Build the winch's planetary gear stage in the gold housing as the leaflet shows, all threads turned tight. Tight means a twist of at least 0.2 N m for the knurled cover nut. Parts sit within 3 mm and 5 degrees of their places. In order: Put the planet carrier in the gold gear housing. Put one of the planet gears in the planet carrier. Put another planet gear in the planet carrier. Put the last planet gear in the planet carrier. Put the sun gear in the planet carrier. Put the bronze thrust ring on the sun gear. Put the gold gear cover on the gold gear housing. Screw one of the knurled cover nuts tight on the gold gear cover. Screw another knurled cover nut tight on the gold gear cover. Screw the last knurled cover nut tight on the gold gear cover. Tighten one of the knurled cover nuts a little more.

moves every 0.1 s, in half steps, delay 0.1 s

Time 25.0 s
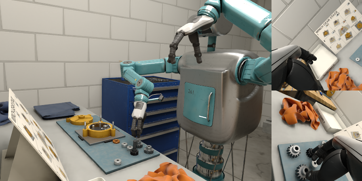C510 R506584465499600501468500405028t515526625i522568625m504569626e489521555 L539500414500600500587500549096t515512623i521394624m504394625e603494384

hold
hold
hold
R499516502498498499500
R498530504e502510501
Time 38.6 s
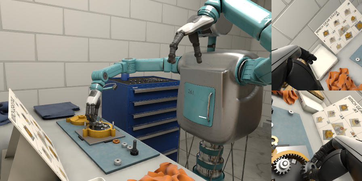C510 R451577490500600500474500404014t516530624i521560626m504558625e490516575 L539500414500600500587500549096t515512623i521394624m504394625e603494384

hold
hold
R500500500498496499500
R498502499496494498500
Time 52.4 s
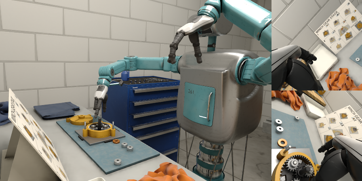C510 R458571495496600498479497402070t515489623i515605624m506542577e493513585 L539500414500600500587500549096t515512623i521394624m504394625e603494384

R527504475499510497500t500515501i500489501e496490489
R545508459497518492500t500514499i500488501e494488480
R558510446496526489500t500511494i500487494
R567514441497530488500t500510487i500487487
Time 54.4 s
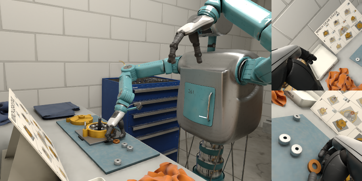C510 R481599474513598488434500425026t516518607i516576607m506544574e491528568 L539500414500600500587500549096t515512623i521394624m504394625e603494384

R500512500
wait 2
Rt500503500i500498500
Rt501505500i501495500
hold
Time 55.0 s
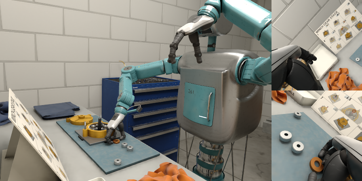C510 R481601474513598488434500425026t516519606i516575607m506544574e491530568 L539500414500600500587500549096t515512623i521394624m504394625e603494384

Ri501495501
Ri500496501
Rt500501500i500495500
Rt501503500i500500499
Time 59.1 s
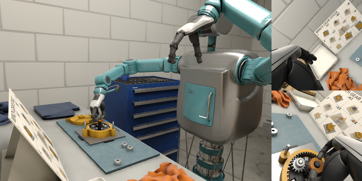C510 R458582495517598494459501409017t517524607i517568608m506545562e492518581 L540500414500600500587500549096t515512623i521394624m504394625e603494384

R500510500
R500510500
R498510499
R498510499
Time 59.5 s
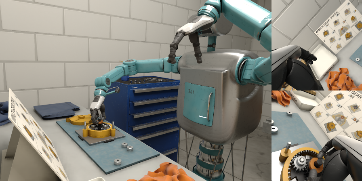C510 R458585495517598494459501409017t517524607i517568608m506545562e492519581 L539500414500600500587500549096t515512623i521394624m504394625e603494384

R500510500
R502510501
R500510500
R500510500
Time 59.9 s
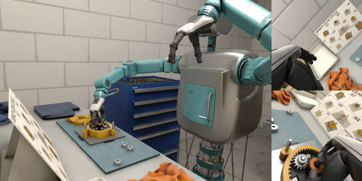C510 R458587495517598494459501409017t517524607i517568608m506545562e492521580 L539500414500600500587500549096t515512623i521394624m504394625e603494384

R500508500
R500504500
hold
hold
R500498500t500503499i501497499
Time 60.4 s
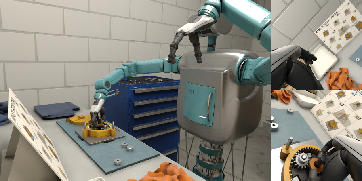C510 R457588494517598494459501409017t517524607i517568608m506545562e492521580 L539500414500600500587500549096t515512623i521394624m504394625e603494384

R500496500t500501500i500499500
R500496500t500499500i500501500
R500494500t500498500i500502500
R500488500t500497500i500502500
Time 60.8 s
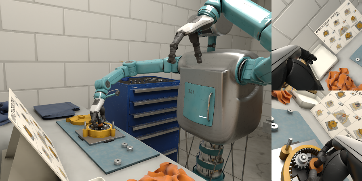C510 R457588494517598494459501409018t517523607i517569609m506545562e492521580 L539500414500600500587500549096t515512623i521394624m504394625e603494384

R500480500t499497500i499503500
R500468500i499504499m500499503
R500456500t500499499m500499506
R500458500
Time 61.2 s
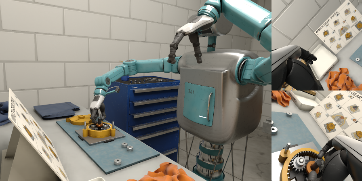C510 R457583494517598494459501409023t516520607i517573608m506544564e492519581 L539500414500600500587500549096t515512623i521394624m504394625e603494384

R500468500m500500506
R502484501m500500506
R500494500m500500505
hold
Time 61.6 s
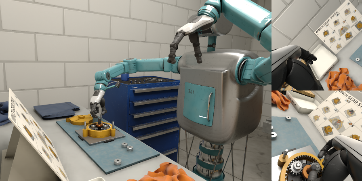C510 R458577495517598494459501409023t517520606i516574608m506543572e492517582 L539500414500600500587500549096t515512623i521394624m504394625e603494384

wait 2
Rt500500501i500501502m500500501
Rt501495509i500507511m499501512
Rt501485516i501519517m499509532
Rt500474515i503525513m498537546
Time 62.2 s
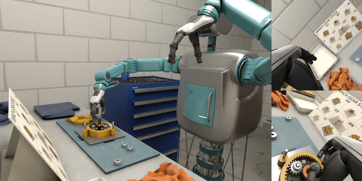C510 R458577495517598494459501409029t517517612i516579616m506543582e492517582 L539500414500600500587500549096t515512623i521394624m504394625e603494384

Rt499475507i505519505m499559536
Rt499484501i502508500m499552517
Rt498494499i502505499
Rt498497499
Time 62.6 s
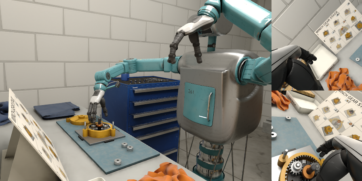C510 R458577495517598494459501409096t517490623i520602625m504601626e492517582 L539500414500600500587500549096t515512623i521394624m504394625e603494384

Rm500503500
hold
Rt500499500
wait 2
R490484511500504500500t500510502i500492501m500496500
R478474527502508501500t500516502i500486501m500490500e505480518
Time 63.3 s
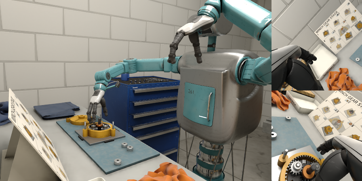C510 R458577495517598494459501409096t515488623i521605624m504607625e492517582 L539500414500600500587500549096t515512623i521394624m504394625e603494384

R460482552503516503500t500516501i500485501m500488500e510482531
R447500572504524506500t500512500i500488500m500488500e513490539
R437512583506532507500t500510500i500488500m500488500
R436516585507534508500t500512500i500488500m500488500
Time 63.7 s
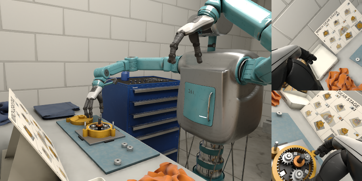C510 R450574505514599494449502414071t515505625i521588625m504594625e494514588 L540500414500600500587500549096t515512623i521394624m504394625e603494384

R437514583507536510500t500506500i500495500m500488500
R437516583507536510500t500503500i500496500m500494500
R437516583507536510500t500503500m500495500
R438518581507534508500t500501500m500499500e508496515
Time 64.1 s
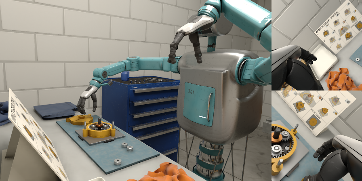C510 R437577523507600495428502430050t515514625i521578625m504580625e497514595 L540500414500600500587500549096t515512623i521394624m504394625e603494384

R446518570506528507500t500505499i500496499m500498499
R456518557506520507500t500500499i500499500m500499500
R472524538505512504500t500504500i500497500m500498500
R484524519502508501500t500499500i500501500
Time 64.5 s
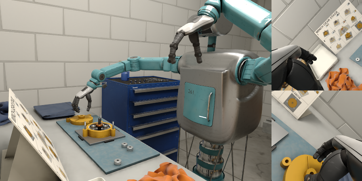C510 R425581538501600499415500447043t515518624i521575625m504578625e498514597 L539500414500600500587500549096t515512623i521394624m504394625e603494384

R495516506
hold
hold
R501516498501498503500
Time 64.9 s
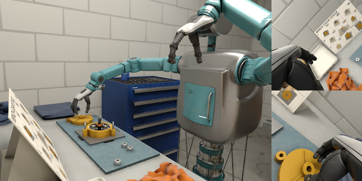C510 R423584541501600500414500450043t515517624i521576625m504576625e498516596 L539500414500600500587500549096t515512623i521394624m504394625e603494384

R501530498
R501532498
R501522498
R500512500
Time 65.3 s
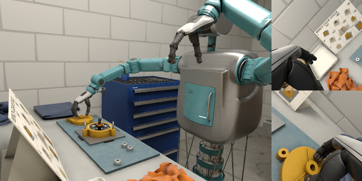C510 R423589540500600500414500449044t515517624i521576625m504576625e498518596 L539500414500600500587500549096t515512623i521394624m504394625e603494384

hold
hold
hold
Rt500505500i500496500m500495500
hold
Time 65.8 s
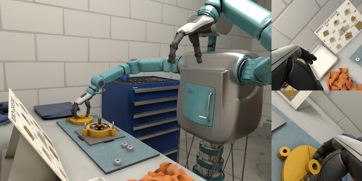C510 R423590540499600500414500449044t515517624i521576625m504576625e497518595 L539500414500600500587500549096t515512623i521394624m504394625e603494384

Rm500495500
Rt500503500i500496500m500495500
Rt500503500m500495500
Rt500503500i500496500m500495500
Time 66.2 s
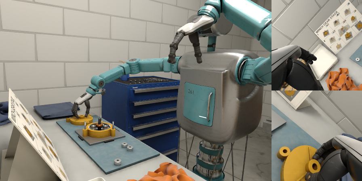C510 R423590540499600500414500449033t515522624i521570625m504570625e497518595 L539500414500600500587500549096t515512623i521394624m504394625e603494384

Rt500499500i500497500m500500499
Ri500496500m500501499
Rt501510498i500496499m500495498
Rt502520495i500489497m500491498
Rt501517496i500491497m500493498
Rt501517496i500490497m500493498
R500486500t501518495i499489497m500492498
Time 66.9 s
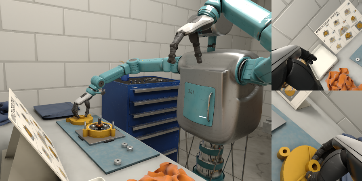C510 R423590540499600500414499449028t516524624i521567625m504568625e497518595 L539500414500600500587500549096t515512623i521394624m504394625e603494384

R502464501
R499432497499496502500t501520495
R501406498500488500500t501522493i499487496m501491496
R505392494500484500500t502525492i500485495m501490496e507462514
